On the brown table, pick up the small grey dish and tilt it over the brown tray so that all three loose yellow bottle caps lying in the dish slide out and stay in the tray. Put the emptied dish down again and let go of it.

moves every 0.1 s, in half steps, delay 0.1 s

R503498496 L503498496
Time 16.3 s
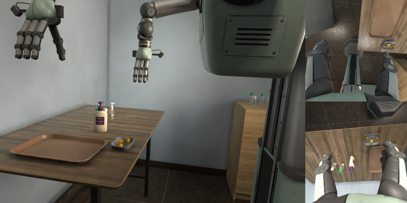C510 R488519514499600499481499402126t500425645i523574647m500574647r477574647e559421520 L423498407501600500518500598126t500576645i523426647m500426647r477426647e463408344

R503500496499502503500t500503500i500496500m500496500r500496500
R502506495499508503500t500507500i500493500m500493500r500493500e503500501
R503516492496516506500t500510500i500491500m500491500r500491500
R502526490495522512500t500510500i500490500m500490500r500490500
R498534487495528512500t500509500i500496500m500496500r500496500e522538514
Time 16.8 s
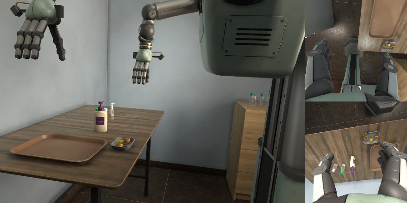C510 R488522513495600497473496404114t500433646i523565647m500565647r477565647e561423521 L423498407501600500518500598126t500576645i523426647m500426647r477426647e463408344

R496540482495532512500t500506499i500496499m500496499r500496499e512536512
R494544479494532510500t500499500i500501500m500501500r500501500
R490548476493534508500t500504502i500495501m500495501r500495501
R488550475495534507500t500497500i500498500m500498500r500498500 L501500497
R487552473496534504500t500502499
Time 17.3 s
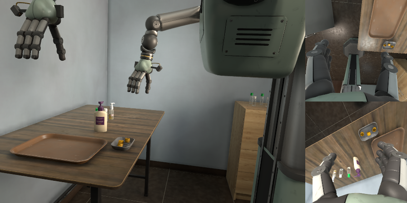C510 R485534508485599495446487417102t500439646i523559647m500559647r477559647e564434524 L423498407501600500518500598126t500576645i523426647m500426647r477426647e463408344

R487548473496532502500t500508500i500497500m500497500r500497500
R487544478496530502500t500524500i500490501m500490501r500490501e488610512
R488544479498530501500t500500499i500500499m500500499r500500499e498654505
R489544478497532499500i500503499m500503499r500503499e487648495 Le500502504
R488548475498534496500e472614489
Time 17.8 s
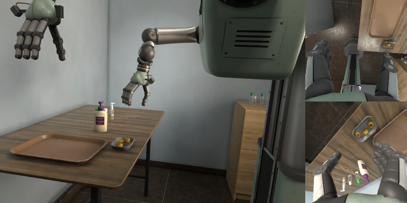C510 R481548502482598496423483438087t500449646i523554647m500554647r477554647e562460528 L423498407501600500518500598126t500576645i523426647m500426647r477426647e463408344

R484546472500534496500e461576488
R481546471500534496500e459560489
R482542473500534496500e458552487
R484542477500534496500e454536487
R485540478501534493500e450526489
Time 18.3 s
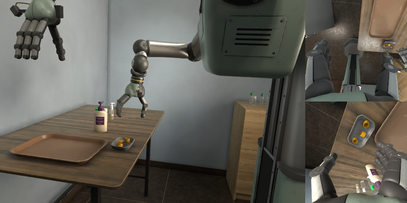C510 R476561495486599499407487466099t500441645i523557646m500557646r477557646e553482525 L423498407501600500518500598126t500576645i523426647m500426647r477426647e463408344

R485538478501536493500e445518489
R484534477501536493500e445512489
R485532478501534493500e445508487
R488530479503532492500e446506486
R488526481503532492500e448506485
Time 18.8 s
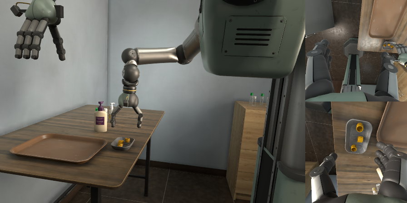C510 R471571489494600503400494498099t500441645i523557646m500557646r477557646e539486522 L423498407501600499518500598126t500576645i523426647m500426647r477426647e463408344

R488520486501528493500e455504486
R492514488502520495500e463502489
R496508491501512497500e476500492
R499504494501508497500e486504494
hold
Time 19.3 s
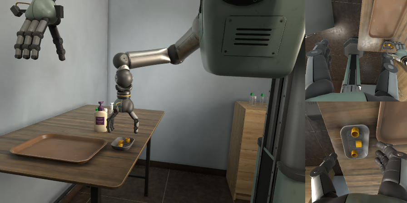C510 R469576487501600505402500518099t500441645i523557646m500557646r477557646e529486519 L423498407501600499518500598126t500576645i523426647m500426647r477426647e463408344

hold
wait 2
R503496496
R502496495
hold
hold
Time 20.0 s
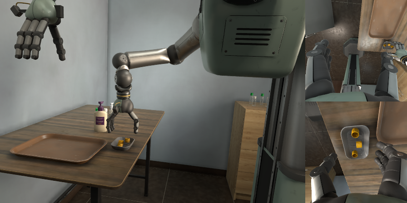C510 R469576486501600505402500519099t500441645i523557646m500557646r477557646e528487519 L423498407501600499518500598126t500576645i523426647m500426647r477426647e463407344

R504506498e498496501
R504520498e496496500
R504536498e490496498
R501548497t500504500i500498500m500498500r500498500e487498497
R499546498i500499500m500499500r500499500e488506495
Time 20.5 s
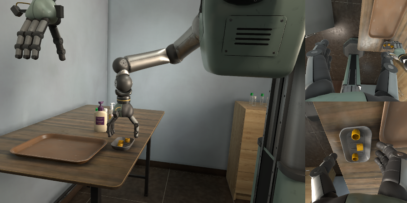C510 R469584486501600506402500519098t500441645i523557646m500557646r477557646e526486519 L423498407501600499518500598126t500576645i523426647m500426647r477426647e463408344

R497540499t500507501i500497501m500497501r500497501
R499528498t500501500i500498500m500498500r500498500
R499514498t500499500i500499500m500499500r500499500
Rt500503500i500497500m500497500r500497500
R502500499t500509501i500495501m500495501r500495501
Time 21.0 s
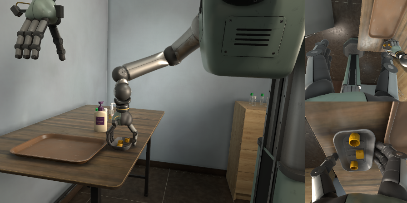C510 R468591486501600506402500519092t500445645i523555647m500555647r477555647e525488517 L423498407501600499518500598126t500576645i523426647m500426647r477426647e463408344

Rt500501500i500497500m500497500r500497500
Rt500502500i500496500m500496500r500496500
Rt500496499i500496499m500496499r500501499
Ri500496500m500496500r500502500
Ri500495500m500501500
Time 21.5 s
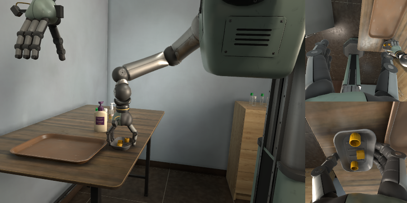C510 R468591486501600506402500519086t500446645i523549647m500549647r477552647e525488517 L423498407501600499518500598126t500576645i523426647m500426647r477426647e463408344

Ri500495500
Rt500504500i500499500m500499500r500499500
Rt500509501i500499500m500496500r500496500
Rt500513501i500496500m500493500r500494500
Rt500513500i500493500m500493500r500494500
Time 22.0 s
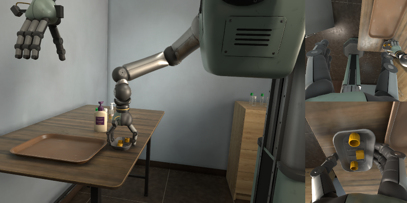C510 R468591486501600506402500519084t500447645i523548647m500549647r477551647e525488517 L423498407501600499518500598126t500576645i523426647m500426647r477426647e463408344

Ri500491500m500492500r500495500
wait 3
R503486496
R501472497
R492454493
R479440484498500501500e476470501
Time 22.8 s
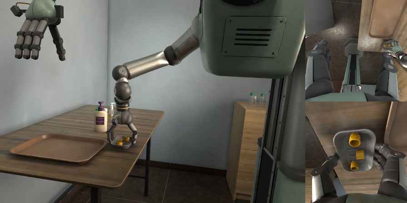C510 R468589486501600506402500519082t500449645i523547647m500548647r477550647e525487518 L423498407501600499518500598126t500576645i523426647m500426647r477426647e463408344

R453448468e446460491
R433468455498500501500e422466474
R419482449497500504500t500511500i500492500m500491500r500494500e418470465
R417492450495500507500e430486461
R417494450494500510500e443500461
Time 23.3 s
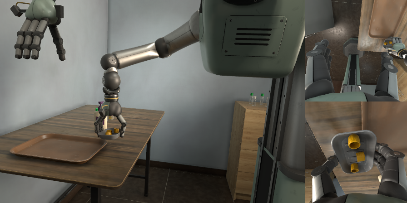C510 R454579477499600504402499519078t500451645i523545647m500547647r477549647e510479514 L423498407501600499518500598126t500576645i523426647m500426647r477426647e463407344

R419496449490500512500e449508460
R419494449488500512500
R420494450487500515500
R420494450486500518500
R422492451485500519500
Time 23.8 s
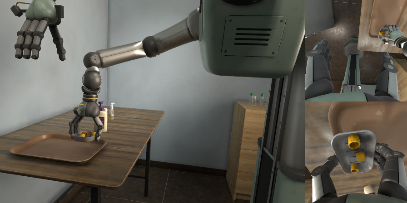C510 R430578464489599494402490519078t500451645i523545647m500547647r477549647e498480504 L423498407501600499518500598126t500576645i523426647m500426647r477426647e463407344

R426492454483500520500
R430492457484500521500
R438492461484500521500
R448490468485500519500
R467492478489500514500
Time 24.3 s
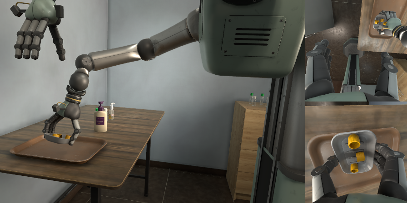C510 R409577452472594479405476522078t500451645i523545647m500547647r477549647e494484498 L423498407501600499518500598126t500576645i523426647m500426647r477426647e463407344

R482494486493500508500
R492496493
R500496496499500503500
hold
hold
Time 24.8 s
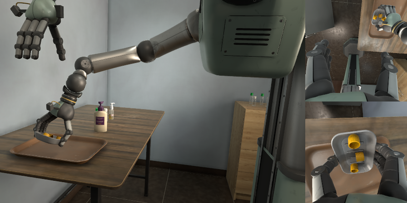C510 R404576448465590474407471524078t500451645i523545647m500547647r477549647e494486498 L423498407501600499518500598126t500576645i523426647m500426647r477426647e463407344

R504496500496500506500
R506496504490500512500
R511496508483500520500
R512492507477500525500
R515494508476500528500
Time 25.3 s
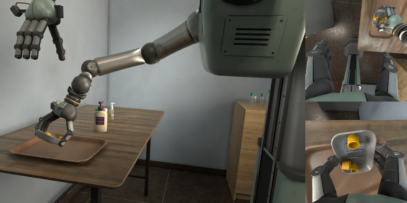C510 R405576449458585468410465526078t500451645i523545647m500547647r477549647e500488503 L423498407501600500518500598126t500576645i523426647m500426647r477426647e463407344

R515494508476500528500
R515494508476500528500
R515494508476500528500
R516496510476500528500
R516496510478500527500
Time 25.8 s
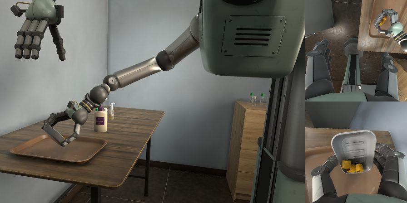C510 R408574452439562451421450536078t500451645i523545647m500547647r477549647e518495511 L423498407501600500518500598126t500576645i523426647m500426647r477426647e463407344

R517494512476500528500
R517492512476500528500
R517492512477500529500
R517496512476500528500
R517498512476500528500
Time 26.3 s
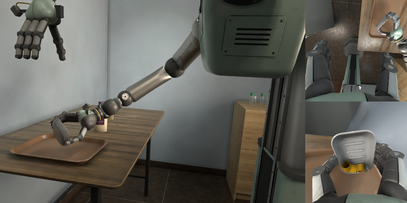C510 R412573455426532440435441548078t500451645i523545647m500547647r477549647e528503511 L423498407501600500518500598126t500576645i523426647m500426647r477426647e463407344

R515496513476500528500
R516498510478500527500
R515500508478500524500
R512502505485500519500
R508500503490500512500
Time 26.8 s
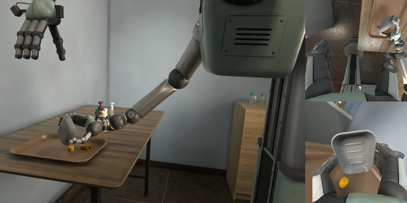C510 R416572459422499437451439561078t500451645i523545647m500547647r477549647e532516502 L423498407501600499518500598126t500576645i523426647m500426647r477426647e463408344

hold
R504496498
hold
hold
hold
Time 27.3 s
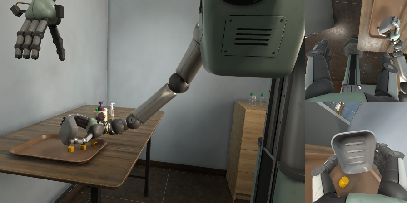C510 R417572460423493437454439564078t500451645i523545647m500547647r477549647e532520498 L423498407501600499518500598126t500576645i523426647m500426647r477426647e463408344

hold
hold
hold
hold
hold
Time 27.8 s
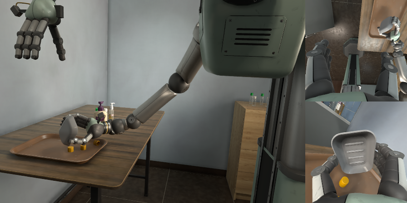C510 R417572460423493437454439564078t500451645i523545647m500547647r477549647e532519498 L423498407501600499518500598126t500576645i523426647m500426647r477426647e463408344

hold
hold
hold
hold
hold
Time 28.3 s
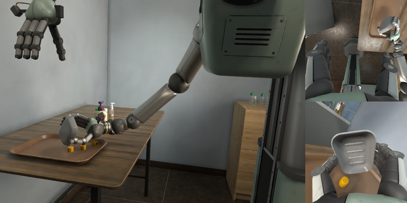C510 R417572460423493437454439564078t500451645i523545647m500547647r477549647e532519499 L423498407501600499518500598126t500576645i523426647m500426647r477426647e463408344

hold
R497496495504500496500
R494494492510500488500e490472525
R496488491518500482500
R501488493523500475500
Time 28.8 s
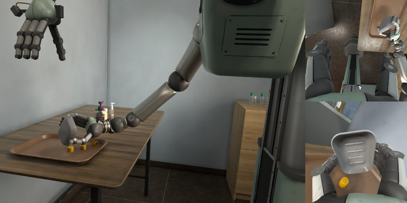C510 R416572459422498437451439562078t500451645i523545647m500547647r477549647e531517501 L423498407501600499518500598126t500576645i523426647m500426647r477426647e463408344

R510488497524502472500
R521488501524502472500
R530492507524500472500
R538496513524500472500
R544498516525500474500
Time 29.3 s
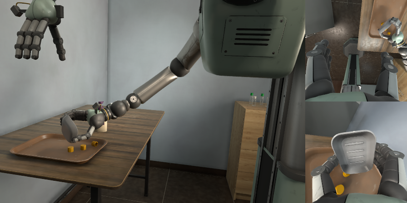C510 R419571459426531441436441549078t500451645i523545647m500547647r477549647e534500515 L423498407501600499518500598126t500576645i523426647m500426647r477426647e463408344

R552502519525500474500
R555502522524502472500
R556500524522502473500
R560498526522500473500
R560500526523500475500
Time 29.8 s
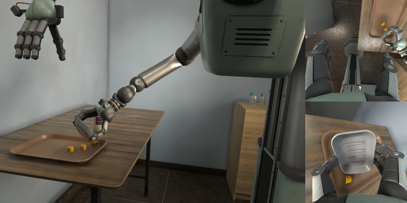C510 R433572466437562453422450538078t500451645i523545647m500547647r477549647e541486522 L423498407501600499518500598126t500576645i523426647m500426647r477426647e463408344

R562502527525500474500
R564504526524500472500
R561504528522502473500
R559506529523502475500
R558508527523500475500e487484502
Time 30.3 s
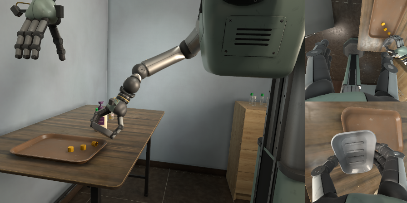C510 R451574474455584470411463528078t500451645i523545647m500547647r477549647e545478525 L423498407501600499518500598126t500576645i523426647m500426647r477426647e463408344

R554508524522500473500e479492499
R551510522524500472500
R547514519526500472500
R537516517524500472500
R531520514522502473500
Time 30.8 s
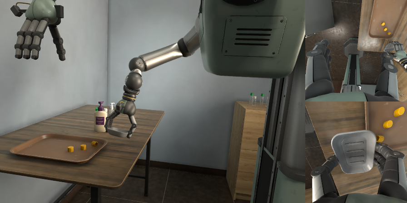C510 R466578482478597490404480522078t500451645i523545647m500547647r477549647e540477525 L423498407501600499518500598126t500576645i523426647m500426647r477426647e463408344

R524528508522502476500
R515536504517500480500
R507542501510500488500
R504542498
R503530496
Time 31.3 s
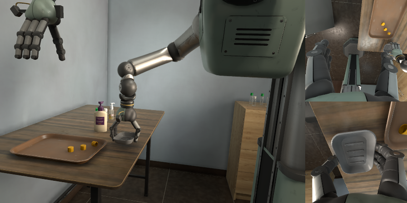C510 R471587485497600507402496520078t500451645i523545647m500547647r477549647e528484520 L423498407501600499518500598126t500576645i523426647m500426647r477426647e463408344

R503516496
R501506497
hold
hold
hold
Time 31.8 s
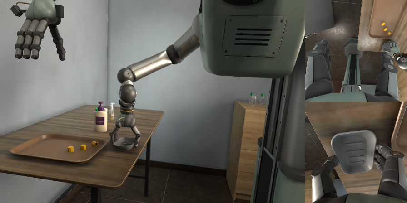C510 R472592485497600507402496521078t500451645i523545647m500547647r477549647e527486519 L423498407501600499518500598126t500576645i523426647m500426647r477426647e463408344

Rt500508500i500494499m500494499r500496500
Rt500503500i500498500m500498500r500499500
R501494497t500499500i500501500m500501500r500501500
hold
Rt500499500i500501500m500501500r500501500
Ri500501500m500501500r500501500
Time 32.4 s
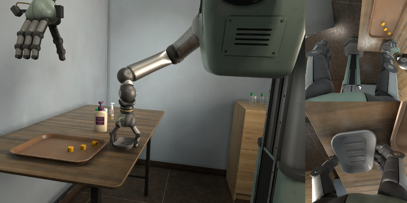C510 R471592485497600507402496521082t500449644i523547647m500548647r477550647e527486519 L423498407501600499518500598126t500576645i523426647m500426647r477426647e463408344

R504492498t500497500i500503500m500503500r500503500
R504486498t500499500i500501500m500502500r500501500
R502470499t500495500i500504500m500504500r500504500
R501452497t500492500i500508500m500507500r500506500
R501428497t500487500i500511500m500510500r500509500
R502410499t500488500i500512500m500511500r500511500e497454513
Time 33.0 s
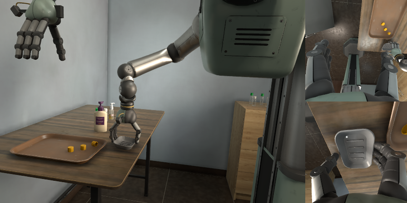C510 R472584485497600507402496520095t500442645i523554647m500555647r477556647e529482521 L423498407501600499518500598126t500576645i523426647m500426647r477426647e463408344

R503408496t500491501i500512500m500511500r500511500e490440512
R503416496t500493501i500512500m500511500r500510500e489436510
R503436496t500491500i500510500m500509500r500509500e488452504
R502460499m500506500e492468502
R502480499i500502500
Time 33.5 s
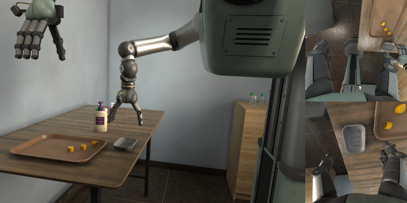C510 R472564485496600507402495520124t500429645i523572647m500571647r477571647e528469524 L423498407501600499518500598126t500576645i523426647m500426647r477426647e463408344

Rm500501500
hold
hold
hold
hold
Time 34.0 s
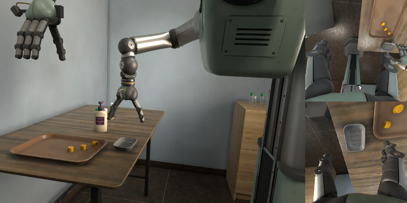C510 R472561485497600507402496520126t500424645i523574647m500574647r477574647e528467524 L423498407501600499518500598126t500576645i523426647m500426647r477426647e463408344

hold
hold
hold
hold
hold
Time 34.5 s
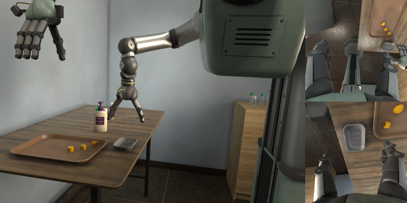C510 R472561485497600507402496520126t500424645i523574647m500574647r477574647e528467524 L423498407501600499518500598126t500576645i523426647m500426647r477426647e463408344

done
